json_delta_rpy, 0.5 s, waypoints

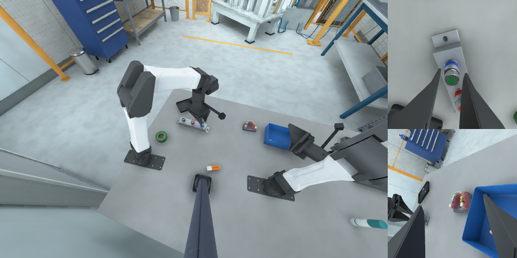R 316 -359 981, 70 67 -27, 35 -64 -69, 75. L 301 51 920, -1 1 -100, -83 55 1, 29. Camera -93 15 1481, 52 11 -85, 22 -98 0

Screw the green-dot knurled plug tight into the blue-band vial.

{"left": {"position": {"x": 2.4, "y": 3.5, "z": -1.2}, "rotation": {"roll": 0.2, "pitch": 0.0, "yaw": 23.7}, "grip": 0.18}}
